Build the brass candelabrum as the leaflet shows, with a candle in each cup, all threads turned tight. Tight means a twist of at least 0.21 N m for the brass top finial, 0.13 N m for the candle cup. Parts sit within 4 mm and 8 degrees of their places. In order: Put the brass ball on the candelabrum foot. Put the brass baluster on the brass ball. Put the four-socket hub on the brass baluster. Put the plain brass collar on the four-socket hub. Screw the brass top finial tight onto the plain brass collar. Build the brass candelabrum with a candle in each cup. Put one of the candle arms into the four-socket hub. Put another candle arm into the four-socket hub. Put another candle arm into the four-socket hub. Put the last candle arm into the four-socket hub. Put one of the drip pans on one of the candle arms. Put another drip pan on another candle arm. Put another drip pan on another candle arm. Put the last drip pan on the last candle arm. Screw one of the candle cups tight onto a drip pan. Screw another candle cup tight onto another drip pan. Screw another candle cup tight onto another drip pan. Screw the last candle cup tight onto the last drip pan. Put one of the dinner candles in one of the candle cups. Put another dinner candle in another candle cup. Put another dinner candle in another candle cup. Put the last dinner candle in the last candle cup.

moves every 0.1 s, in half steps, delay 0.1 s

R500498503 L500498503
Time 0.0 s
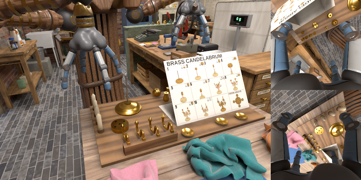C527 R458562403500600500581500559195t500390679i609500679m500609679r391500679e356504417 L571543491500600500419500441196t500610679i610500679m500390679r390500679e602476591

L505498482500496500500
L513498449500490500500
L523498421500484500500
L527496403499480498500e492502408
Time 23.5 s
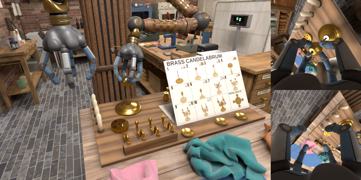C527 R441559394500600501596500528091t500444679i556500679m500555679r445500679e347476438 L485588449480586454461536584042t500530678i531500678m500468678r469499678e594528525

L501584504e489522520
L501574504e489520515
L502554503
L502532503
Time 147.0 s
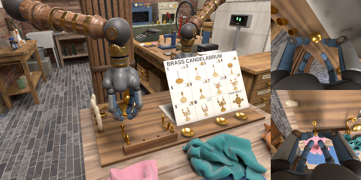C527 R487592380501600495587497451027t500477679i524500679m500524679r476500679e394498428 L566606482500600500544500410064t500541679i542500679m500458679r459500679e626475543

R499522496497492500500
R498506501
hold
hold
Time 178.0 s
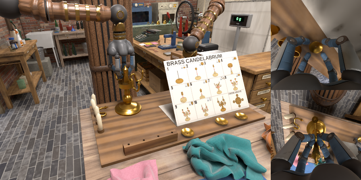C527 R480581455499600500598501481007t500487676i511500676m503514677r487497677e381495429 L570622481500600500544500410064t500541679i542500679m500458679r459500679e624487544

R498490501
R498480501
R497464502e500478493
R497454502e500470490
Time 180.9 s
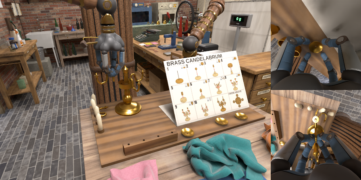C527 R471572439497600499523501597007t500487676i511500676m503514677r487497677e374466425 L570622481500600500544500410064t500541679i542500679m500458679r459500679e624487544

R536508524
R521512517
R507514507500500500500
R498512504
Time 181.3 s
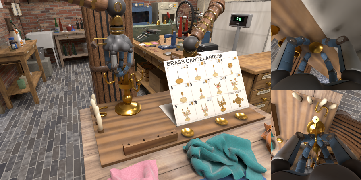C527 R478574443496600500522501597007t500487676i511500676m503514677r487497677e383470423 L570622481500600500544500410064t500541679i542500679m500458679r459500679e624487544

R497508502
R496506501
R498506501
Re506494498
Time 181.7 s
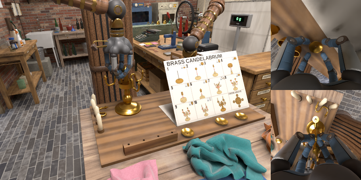C527 R478577443496600500522501597007t500487676i511500676m503514677r487497677e384472423 L570622481500600500544500410064t500541679i542500679m500458679r459500679e624487544

hold
hold
hold
R496508501
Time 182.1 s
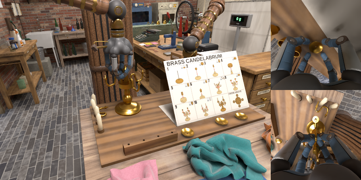C527 R478577443496600500522501598007t500487676i511500676m503514677r487497677e384471423 L570622481500600500544500410064t500541679i542500679m500458679r459500679e624487544

R496518501
R497520502
R498516501
hold
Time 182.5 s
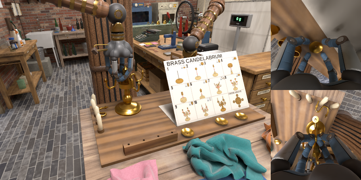C527 R478581443496600500522501598007t500487676i511500676m503514677r487497677e385473423 L570622481500600500544500410064t500541679i542500679m500458679r459500679e624487544

hold
hold
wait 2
R494498502
hold
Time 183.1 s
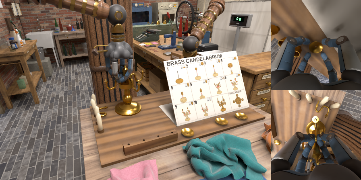C527 R478581443496600500522501598007t500487676i511500676m503514677r487497677e385474424 L570622481500600500544500410064t500541679i542500679m500458679r459500679e624487544

hold
R496500501
Rt500502499i496500497m497494497r507503496
Rt500495501i505500501m497503500r497503500
R496498501t500490502i511500502m497509502r490503501
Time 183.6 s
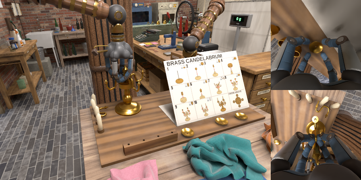C527 R478581443496600500522501598007t500487677i512500676m503514677r487497677e385474424 L570622481500600500544500410064t500541679i542500679m500458679r459500679e624487544

Rt500490502i511499502m497509502r489503502
Rt500491502i509499502m497509502r489503502
Rt500497501m499504501r495501502
Ri501500501m500501500r496501502
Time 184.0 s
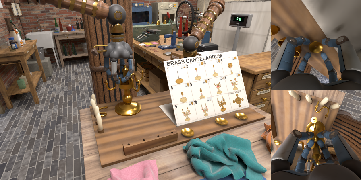C527 R477581443496600500522501597028t500476679i523500678m500524679r479500678e384474424 L570622481500600500544500410064t500541679i542500679m500458679r459500679e624487544

R497500502t500501500r496501502
R496498501t500501500
R494494499m500499500
R493468497r497500501
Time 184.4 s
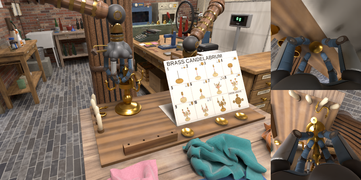C527 R477581442496600500522501597028t500476679i523500679m500524679r477500679e384474424 L570622481500600500544500410064t500541679i542500679m500458679r459500679e624487544

R492438499r499500500
R484418501498508501500r501499500
R474412508497520500500e468448503
R457426518493540497500e452454509
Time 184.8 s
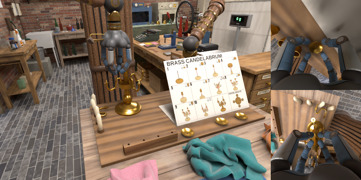C527 R475567442496600499527502596027t500476679i523500679m500523679r475500679e381467424 L570622481500600500544500410064t500541679i542500679m500458679r459500679e624487544

R436448528490560497500r501500499
R425474533489570495500
R425500533491572494500
R442530526491572494500
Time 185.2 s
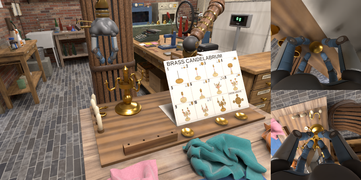C527 R462558448498600492566507575027t500476679i523500679m500523679r477500679e367461427 L570622481500600500544500410064t500541679i542500679m500458679r459500679e624487544

R463554516490570492500
R484572509490568490500e481582518
R495584506490568490500
R498588504490568490500
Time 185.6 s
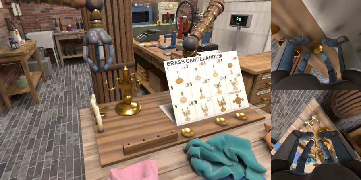C527 R455571450499599486595505530027t500476679i523500679m500523679r477500678e358475432 L570622481500600500544500410064t500541679i542500679m500458679r459500679e624487544

R498586504491568487500
R498586504490566485500
R498586504490566485500
R498582504491564484500
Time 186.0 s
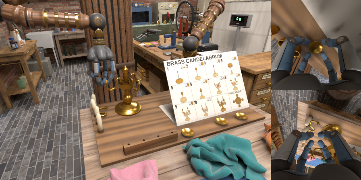C527 R455590450500598480598496479027t500476679i523500679m500523679r476500678e355499441 L570622481500600500544500410064t500541679i542500679m500458679r459500679e624487544

R500576503491558484500
R498556501494542487500e492560547
R497536502496526491500
R498516501497512495500
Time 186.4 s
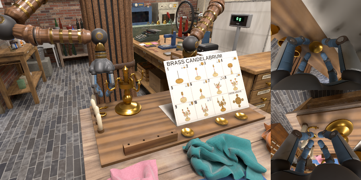C527 R455605450501597475582485445027t500476679i523500679m500523679r476500678e353519454 L570622481500600500544500410064t500541679i542500679m500458679r459500679e624487544

R498504501499504498500
hold
hold
hold
R498522504t500499500i502500500m500502500r499500500
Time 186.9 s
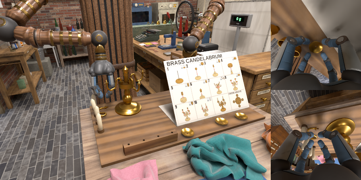C527 R455606451502597474579483442027t500476679i523500679m500523679r476500678e352521456 L570622481500600500544500410064t500541679i542500679m500458679r459500679e624487544

R496544505
R498546504m500501500
R497540500
R498534497
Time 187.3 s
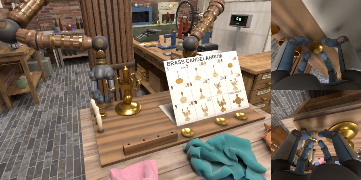C527 R455614451501597474579483442029t500476679i525500679m500525679r476500678e353523458 L570622481500600500544500410064t500541679i542500679m500458679r459500679e624487544

R498530497
R499524496
R499520496
hold
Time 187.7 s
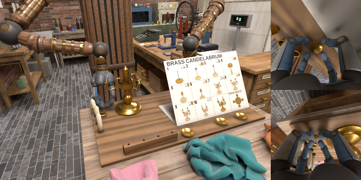C527 R455621450501597474579483442029t500476679i525500679m500525679r476500679e354526459 L570622481500600500544500410064t500541679i542500679m500458679r459500679e624487544

R498502501
Rt500499500
hold
Rt500502500i497500500m500497500r502500500
Rt500504500i495500500m500495500r504500500
hold
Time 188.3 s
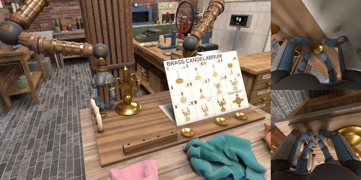C527 R455622450502597475580483442027t500477679i524500679m500524679r476500679e354526459 L570622481500600500544500410064t500541679i542500679m500458679r459500679e624487543

Rt500505500i495500500m500495500r505500500
Rt500504500i495500500m500495500r505500500
Rt500504500i495500500m500495500r505500500
Rt500505500i495500500m500494500r505500500
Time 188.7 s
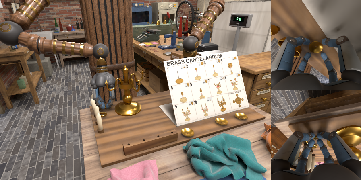C527 R455622450502597475579483442016t500482679i518500679m500518679r482500679e354526459 L570622481500600500544500410064t500541679i542500679m500458679r459500679e624487544

Rt500505500i495500500m500494500r505500500
Rt500499500i497500500m500494500r505500500
Ri500500499m500499499r503500500
Rt500507496i491500494m500490494r508500495
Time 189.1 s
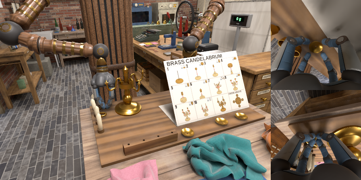C527 R455622450502597474579483442011t500484679i515500680m500514681r486500680e354526459 L570622481500600500544500410064t500541679i542500679m500458679r459500679e624487544

Ri491500495m500491494r507500495
hold
Rt500505498m501492496
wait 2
R501490502496500501500
